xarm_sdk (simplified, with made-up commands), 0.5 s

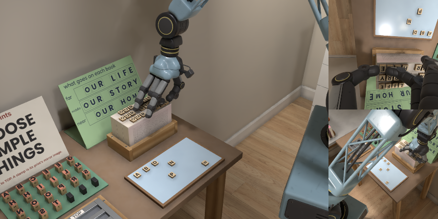R 651 -159 914, 4 14 -99, 28 95 15, 12, tips 0 -21 157, 30 106 171, 0 15 158, -30 105 171. Camera 131 787 1608, 40 -73 -56, -88 -47 -2
arm.set_servo_cartesian([650.8, -159.2, 914.0, 171.6, 0.0, 163.4])
arm.set_gripper_position(69)
arm.move_thumb(0.0, -20.5, 157.4)
arm.move_index(30.3, 105.8, 170.6)
arm.move_middle(0.0, 15.2, 157.8)
arm.move_ring(-30.3, 105.4, 170.8)

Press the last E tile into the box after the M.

arm.set_servo_cartesian([647.2, -172.1, 915.0, 171.7, -0.1, 163.5])
arm.set_gripper_position(87)
arm.move_index(30.3, 119.4, 161.1)
arm.move_middle(0.0, 18.1, 160.0)
arm.move_ring(-30.3, 119.0, 161.3)
